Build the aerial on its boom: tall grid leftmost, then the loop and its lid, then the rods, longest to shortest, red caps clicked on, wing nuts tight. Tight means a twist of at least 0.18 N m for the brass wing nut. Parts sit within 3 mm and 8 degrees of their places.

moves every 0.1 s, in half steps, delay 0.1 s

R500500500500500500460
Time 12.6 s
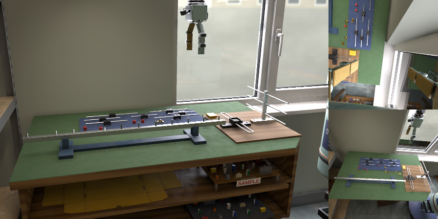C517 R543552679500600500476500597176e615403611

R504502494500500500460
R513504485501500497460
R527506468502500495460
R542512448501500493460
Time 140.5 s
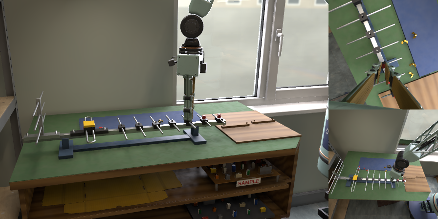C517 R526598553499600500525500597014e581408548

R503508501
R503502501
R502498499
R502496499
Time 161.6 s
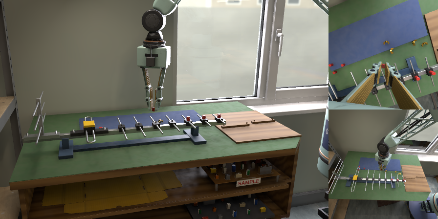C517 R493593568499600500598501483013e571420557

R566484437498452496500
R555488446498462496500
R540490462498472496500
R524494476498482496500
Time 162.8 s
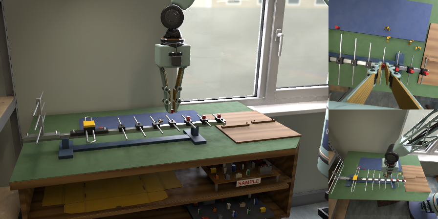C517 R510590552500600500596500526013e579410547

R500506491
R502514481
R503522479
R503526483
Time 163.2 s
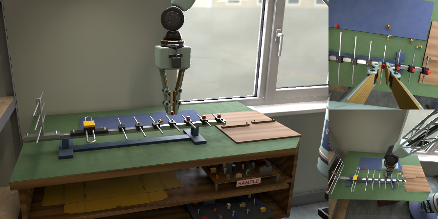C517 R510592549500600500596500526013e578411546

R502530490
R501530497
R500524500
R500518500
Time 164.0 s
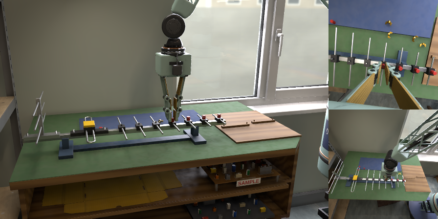C517 R510597548500600501596500526013e575414545

R500498500
R499496498
hold
hold
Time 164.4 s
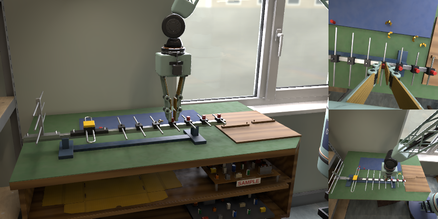C517 R510597548500600500596500526013e575414545

R500496500498500501519
hold
hold
hold
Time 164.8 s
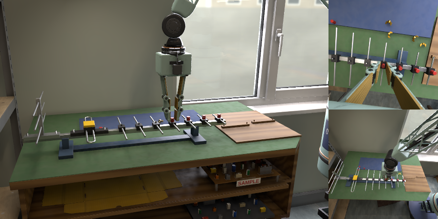C517 R510597548500600500596500526029e575414545

R500500500
hold
R500492500
R498480501
R482466504500502500500
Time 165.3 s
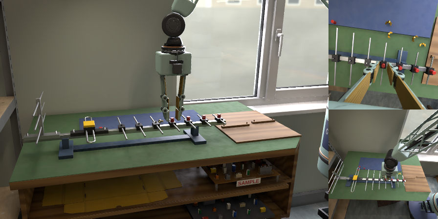C517 R510596548500600500596500526033e576413545

R458460510500504500500
R428470520501508497500
R399492529501510497500
R379512534500512500500
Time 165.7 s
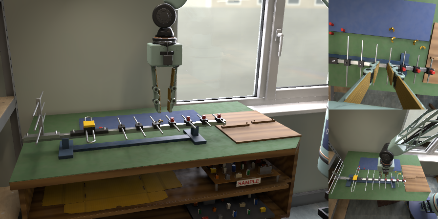C517 R499588551501600500597499522033e576413546

R372518537501514502500
R372514537500514504500
R371518535500514504500
R372518537501514506500
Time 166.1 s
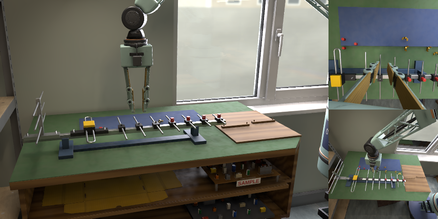C517 R473591558502600499599498513033e563428550

R371520535503514505500
R377524534503514505500
R389532531501512506500
R411540526501510506500
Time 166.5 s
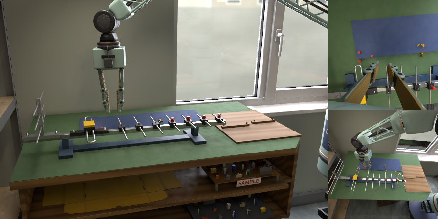C517 R450594565503600500600497504033e549450554

R433544517502506508500
R458542510502504508500
R480532505
R493522503
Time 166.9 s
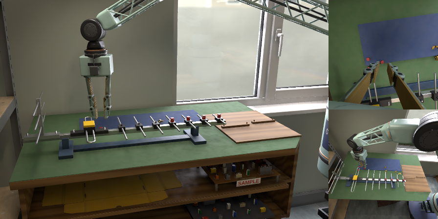C517 R436602569502600500600498499033e540469557

R498512501
hold
R500502500
hold
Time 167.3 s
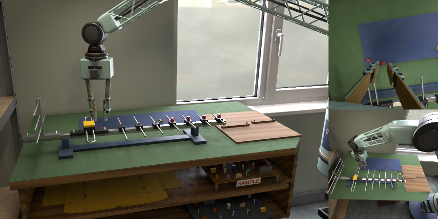C517 R435605569500600500600500499033e540469557

hold
R500512500
R500524500
R500540500
R500544500
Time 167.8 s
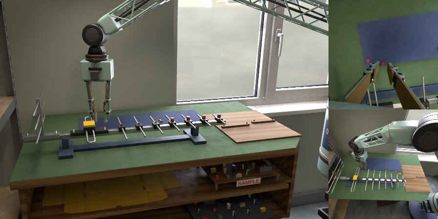C517 R435608569500600500600500499033e540470557

R500538500
R500524500
hold
R500502500
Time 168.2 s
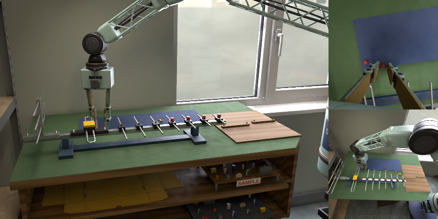C517 R435615569500600500600500499033e538475557

hold
hold
R498500501500500500467
hold
hold
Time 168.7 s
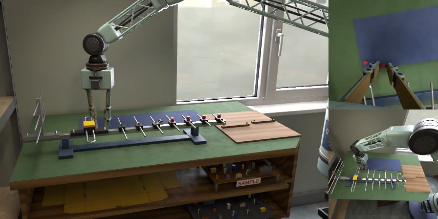C517 R435615569500600500600500499033e538475557

hold
hold
hold
R500498500
R500486500
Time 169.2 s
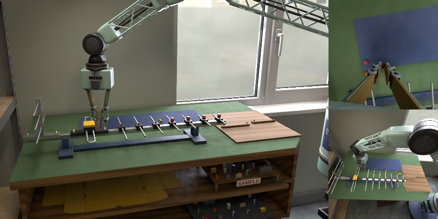C517 R435615569500600500600500499013e538475557

R502468499
R509438496500498500500
R522418490500496500500
R553418480499490498500
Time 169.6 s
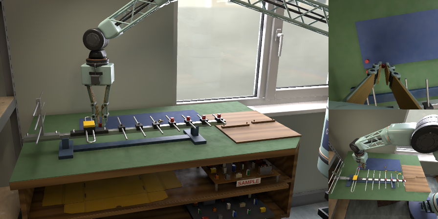C517 R435609569499600500600501499013e540470557

R582434469501482497500
R606454458500470496500
R619468452500464496500
R625480451499464494500
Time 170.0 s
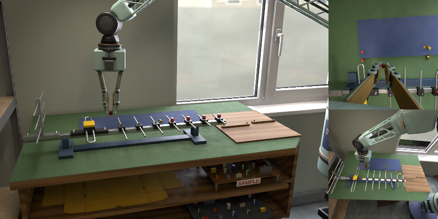C517 R450595563497600500599503512013e551446553

R623482452499466494500
R616484456498468492500
R604488459498472492500
R586492467498476492500
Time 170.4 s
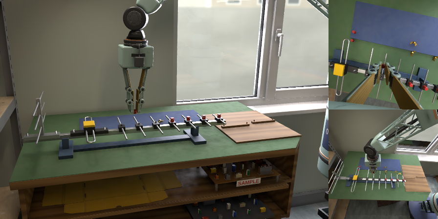C517 R473591554496600501594503534013e565426547

R568492475499482494500
R543496484499488494500
R525498488500492496500
R511504495
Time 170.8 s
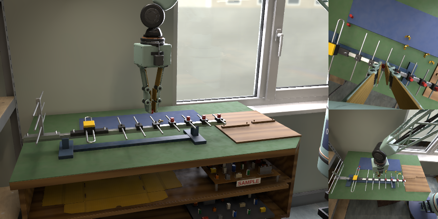C517 R491589547498600500587501549013e572417544

R504504498
R498506501
hold
R500502500
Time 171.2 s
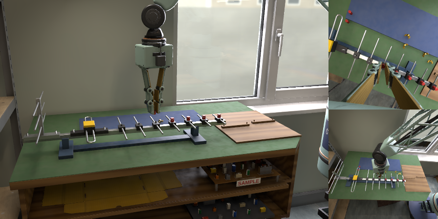C517 R492589547500600500586500550013e572418544

hold
hold
hold
R505506491
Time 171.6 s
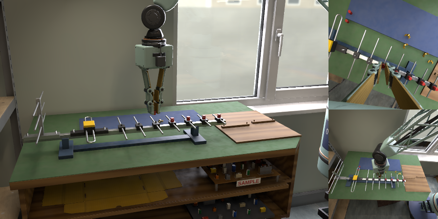C517 R492590547500600500586500550013e572418544

R509514485
R510524484
R509528487
R506530493
